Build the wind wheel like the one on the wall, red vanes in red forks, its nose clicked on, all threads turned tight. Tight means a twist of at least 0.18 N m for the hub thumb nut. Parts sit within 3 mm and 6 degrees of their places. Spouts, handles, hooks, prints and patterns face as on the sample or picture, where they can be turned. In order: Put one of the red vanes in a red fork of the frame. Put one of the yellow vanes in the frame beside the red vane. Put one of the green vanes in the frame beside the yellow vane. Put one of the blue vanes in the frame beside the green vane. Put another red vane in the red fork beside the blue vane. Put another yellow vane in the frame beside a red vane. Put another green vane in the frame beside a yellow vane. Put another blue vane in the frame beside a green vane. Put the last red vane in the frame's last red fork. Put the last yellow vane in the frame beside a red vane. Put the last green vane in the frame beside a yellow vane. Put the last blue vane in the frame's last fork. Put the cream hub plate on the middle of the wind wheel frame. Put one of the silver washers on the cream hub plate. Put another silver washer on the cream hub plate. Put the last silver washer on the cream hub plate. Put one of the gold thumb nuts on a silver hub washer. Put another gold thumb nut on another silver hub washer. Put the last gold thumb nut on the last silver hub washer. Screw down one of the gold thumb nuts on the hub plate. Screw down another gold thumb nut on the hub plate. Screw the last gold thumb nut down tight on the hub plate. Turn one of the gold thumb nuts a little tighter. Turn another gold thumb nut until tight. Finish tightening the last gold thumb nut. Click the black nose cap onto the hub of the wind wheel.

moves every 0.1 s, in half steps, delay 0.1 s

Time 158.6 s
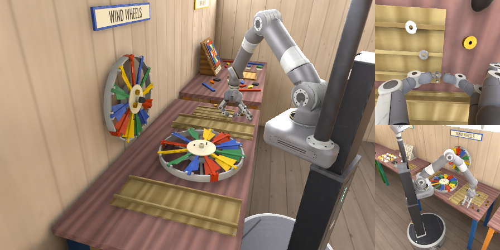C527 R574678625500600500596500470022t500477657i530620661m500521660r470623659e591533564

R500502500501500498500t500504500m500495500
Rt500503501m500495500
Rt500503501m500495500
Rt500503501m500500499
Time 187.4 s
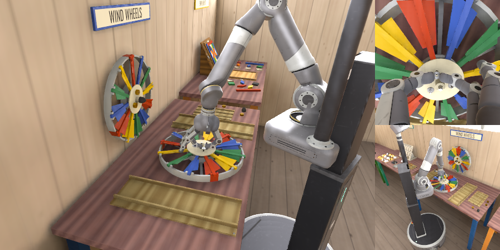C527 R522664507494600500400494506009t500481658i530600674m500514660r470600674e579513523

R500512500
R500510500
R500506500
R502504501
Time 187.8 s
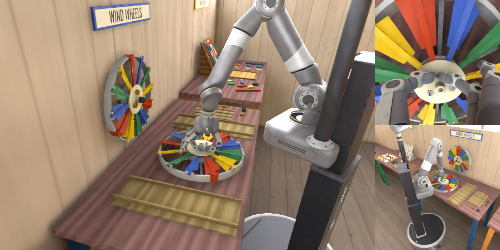C527 R522666507494600500400494506009t500481658i530600674m500514660r470600674e577514523

hold
hold
hold
R500498500t500501500m500497499
Rt500499500m500499500
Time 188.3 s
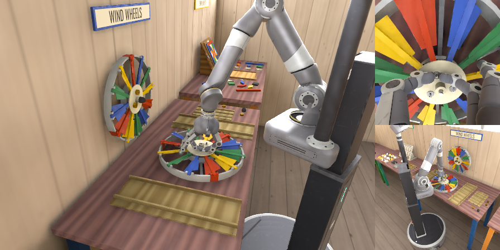C527 R522667507494600500400494506009t500481658i530600674m500514660r470600674e577514523

R500498500t500498500m500502500
R500498500t500497500m500504500
R500498500t500496500m500505500
Rt500496500i500510494m500506500r500510494
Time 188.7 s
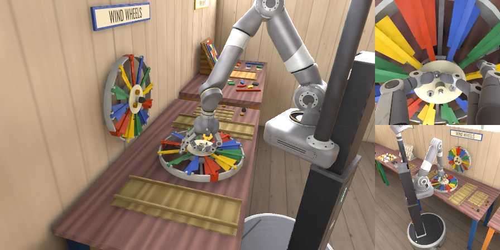C527 R522666507494600500400494506013t500479658i530600674m500516660r470600674e577514523

Ri500517490m500505500r500516490
Ri500518489r500516489
R500498500t500498500i500514490m500503500r500514490
R500486500t500494500i500509493m500506500r500510493
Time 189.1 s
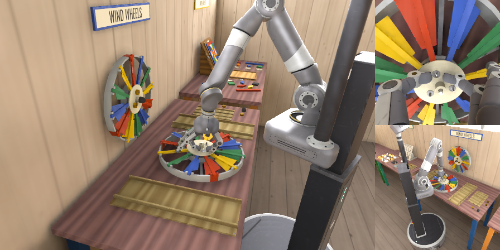C527 R522666507494600500400494506022t500476658i530617663m500521660r470616664e577514523

R502472501i500506495r500506495
R505456507r500502498
R510448519500504500500r500502498
R522454542500512500500r500505496
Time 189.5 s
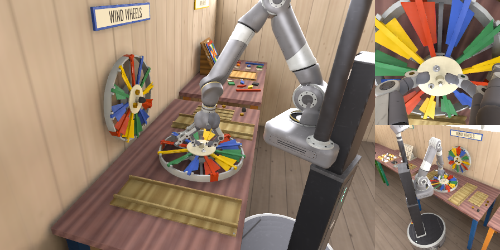C527 R523659508494600500400494507032t500471657i530624658m500527660r470621660e583511523

R535466564498518499500
R543482582498522499500r500502498
R548494590499524497500e542492524
R549500592499524497500e536494525
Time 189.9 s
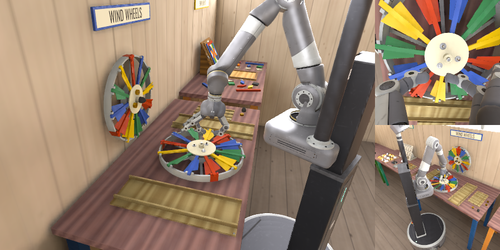C527 R533652526494600501403494524033t500470657i530624657m500527660r470625657e597505525

R549500595499524497500
R549500595501526498500
R550500593500526500500
R550500593500526500500
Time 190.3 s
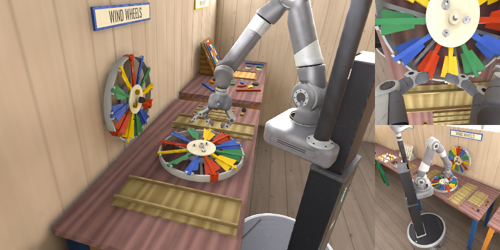C527 R542652544495600501408495540034t500470657i530624657m500527660r470625657e603504529

R549500595501524498500
R549500595499524497500
R550500593499526497500
R550498593501526498500
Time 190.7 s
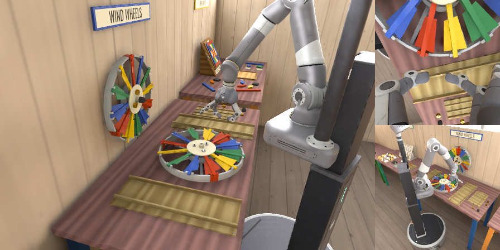C527 R554652565496600500418497557034t500470657i530624657m500527660r470625657e609505534

R550500593501524498500
R549500592501524498500
R548500594503526499500e522514534
R549500592503526499500
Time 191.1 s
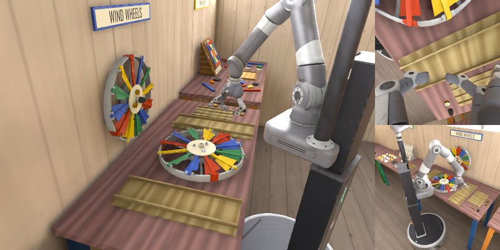C527 R565652586497600501430497572034t500470657i530624657m500527660r470625657e613507541

R550500593501524498500
R550500593501524498500
R549500592501524498500
R549502592500524500500
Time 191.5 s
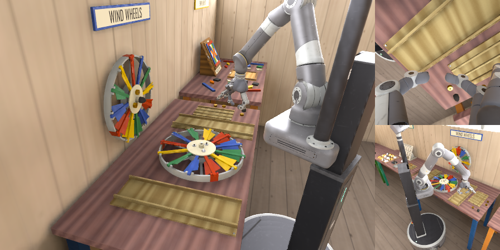C527 R577652607498600502446498584034t500470658i530624657m500527660r470625657e617512549

R548510590502524501500
R545528583503522499500
R540546576501520498500
R535562568501518498500
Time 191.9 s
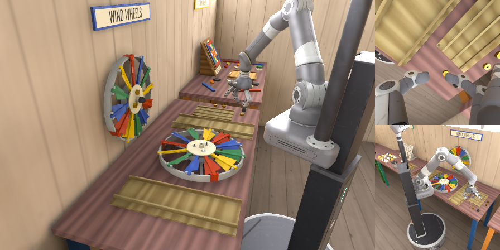C527 R587657626499600502462498592034t500470657i530624657m500527660r470625657e620518559

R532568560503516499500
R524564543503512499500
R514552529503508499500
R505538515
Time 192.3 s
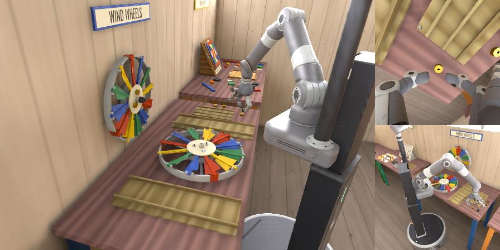C527 R594671638500600501472499596034t500470657i530624657m500527660r470625657e620531571

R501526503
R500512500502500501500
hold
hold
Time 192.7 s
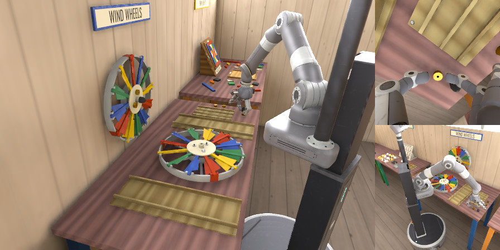C527 R594676639499600502473498596034t500470657i530624657m500527660r470625657e620535575

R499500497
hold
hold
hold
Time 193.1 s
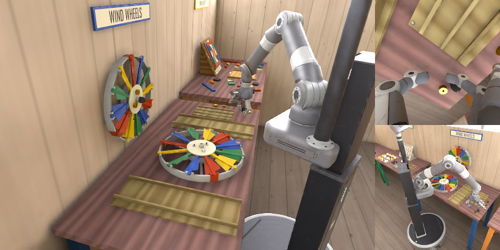C527 R594676639499600502473498596034t500470657i530624657m500527660r470625657e619535575

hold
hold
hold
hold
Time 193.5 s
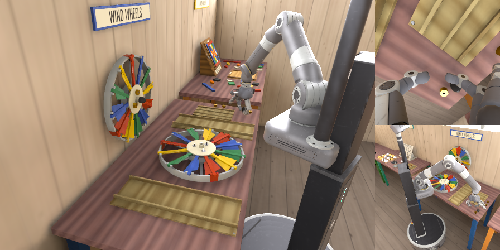C527 R594676639499600502473498596034t500470657i530624657m500527660r470625657e619534574

R516500512500508500500
R533500523500518500500
R547500534500526500500e522512510
R554500538500530500500
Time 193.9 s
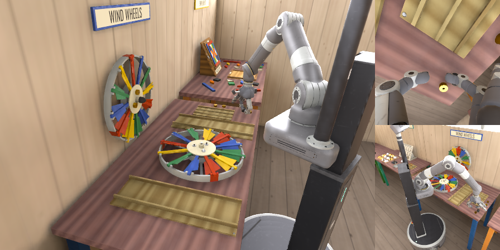C527 R599676643500600502482498598034t500470657i530624657m500527660r470625657e621535575

R549500535500526500500
R536500525500520500500
R518500513
hold
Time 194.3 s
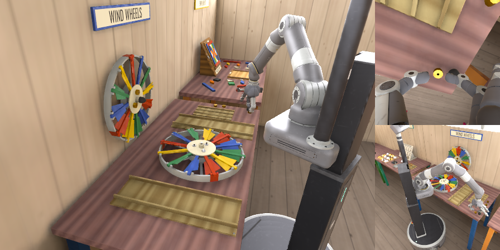C527 R608676649500600502500498600033t500470657i530624657m500527660r470625657e625538578

R500498500501502498500
hold
R500500500500500500500
hold
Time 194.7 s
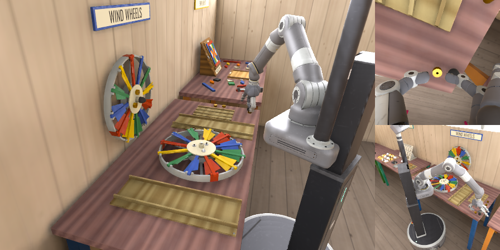C527 R609675649501600503501497600033t500470657i530624657m500527660r470625657e624538578

hold
hold
R502506501
R503514502
R504520500
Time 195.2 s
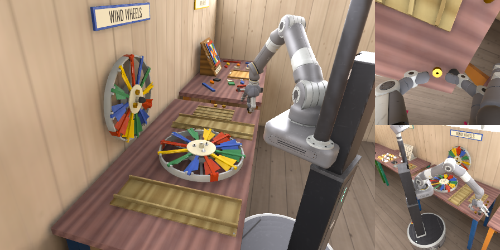C527 R609676650500600502501498600033t500470657i530624657m500527660r470625657e625539578

R502522501502500501500
R502520501
R501516498
R500508500
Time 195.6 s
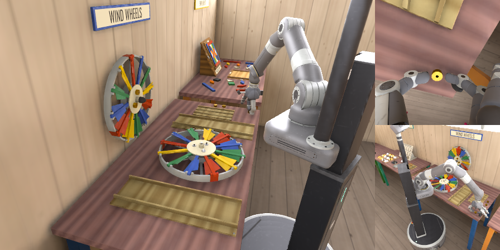C527 R609681650500600503501497600033t500470657i530624657m500527660r470625657e625542580

hold
Rt500500501
hold
Rt500504501m500496500
Rt500505501m500495500
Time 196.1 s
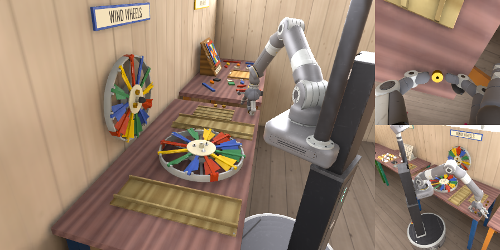C527 R609681650500600503501497600033t500471657i530624657m500527660r470625657e625542580

Rm500495500
Rm500495500
Rt500503500m500495500
Rm500500499
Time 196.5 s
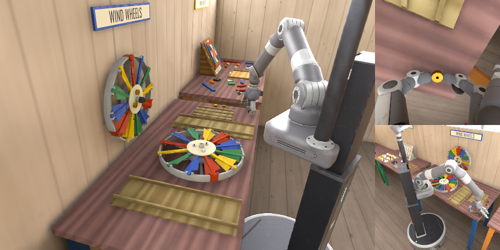C527 R609681650500600503501497600023t500475658i530624657m500521660r470625657e625542580

Rt500499500m500499499
Rt500501499i500498502m500495498r500497502
Rt500503498i500493506m500491496r500493506
Rt500504498m500490495r500493506
Ri500492506m500492496r500492506
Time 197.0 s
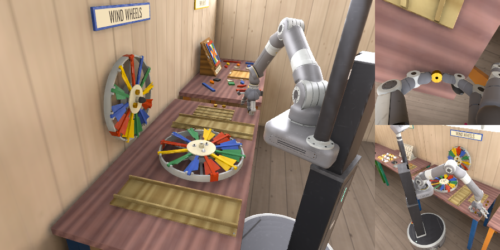C527 R609682650500600503501497600020t500475657i530620661m500519659r470620660e625542580

Rt500505499i500492506m500491497r500492506
Ri500492506r500492506
R500498500i500492505r500492505
R500496500i500492505r500492505
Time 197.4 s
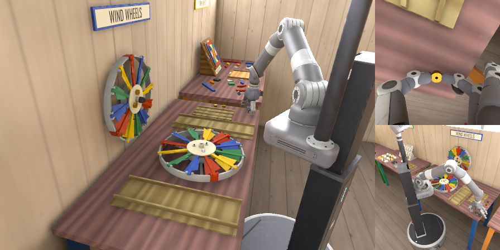C527 R609681650500600503501497600020t500475657i530611668m500519660r470611668e625542580

R500486500t500506498i500493504r500492505
R499472497500498500500i500493504r500492505
R492454486500496500500
R484442472500492500500i500495502
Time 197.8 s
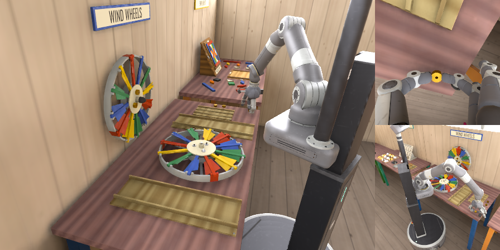C527 R609677649500600503500497600020t500476657i530602673m500519660r470601674e625540579

R474430457500488500500
R466428443498484499500i500496502
R461430436498480499500i500496502
R459434430498480499500
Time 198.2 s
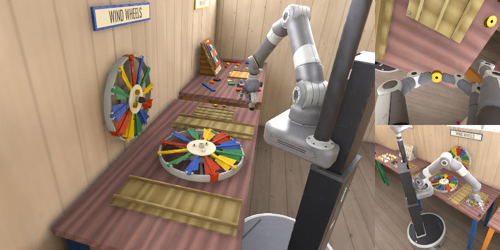C527 R603662639500600503489497599020t500476657i530597675m500519660r470599675e624527569

R455450426498478499500
R452470419497476501500e497462452
R448488415497474501500e496470459
R449496411498472499500
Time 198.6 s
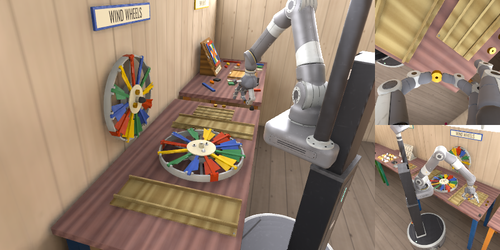C527 R592652622499600503472497596020t500476657i530595676m500519660r470599675e622516556

R446500409498472499500
R444500408498474499500
R446500409497474501500
R446500409497474501500
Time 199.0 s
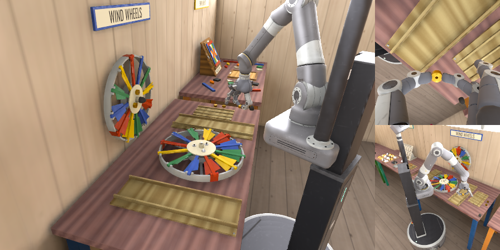C527 R580652601499600503452497588020t500476657i530595676m500519660r470599675e618510546

R446500409498472499500
R446500409500472500500
R446500409499474502500
R448500410497474501500
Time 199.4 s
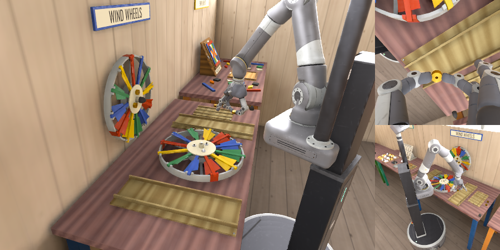C527 R568653581499600503435497576020t500476657i530595676m500519660r470599675e614506538

R447500412497472501500
R445500411498472499500
R446500409500474500500e480496482
R446500409499474502500
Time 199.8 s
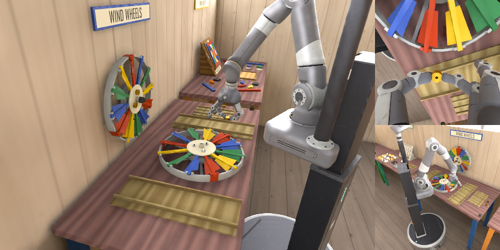C527 R556653561499600502420498560020t500476657i530595676m500519660r470599675e609504532

R448498410499472502500
R446500409499472502500
R446500409497474501500
R445500411498474499500
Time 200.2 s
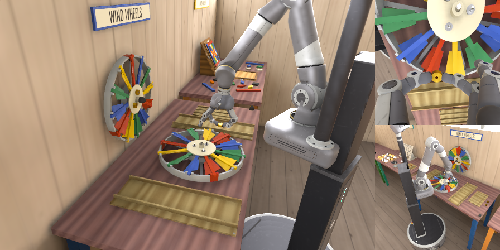C527 R543653540498600502409497542020t500476657i530595676m500519660r470599675e603504527

R445500411500472500500
R446502409499472502500
R449506411499474502500
R452514419499476502500
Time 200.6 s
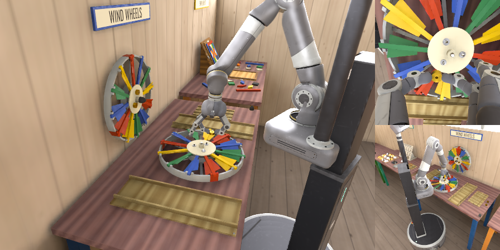C527 R531653520498600501402498522020t500476657i530595676m500519660r470599675e595506524

R460528433499480502500
R471540451499486502500
R485536473499492502500
R494526490
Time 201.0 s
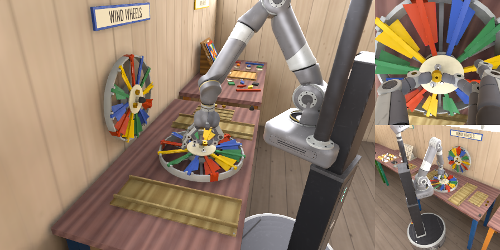C527 R523660507498600501400498508020t500476657i530595676m500519660r470599675e583511523

hold
R500504500500500500500
hold
hold
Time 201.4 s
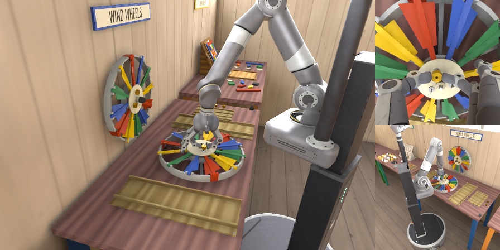C527 R523663506497600501400497508020t500476657i530595676m500519660r470599675e579513523

R502498501
hold
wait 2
R499502502
hold
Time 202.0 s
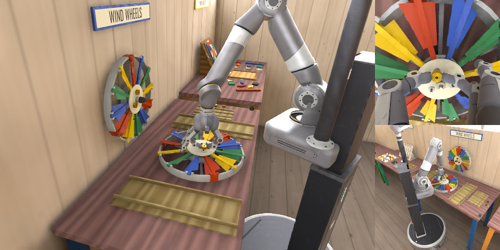C527 R523662506497600501400497508020t500476657i530595676m500519660r470599675e579513523

R499504502
R499508502
R500508500
R500508500e495506509
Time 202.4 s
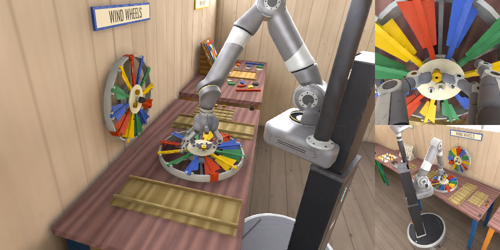C527 R522664507497600501400497508020t500476657i530595676m500519660r470599675e578513524

R500506500
R500504500
hold
hold
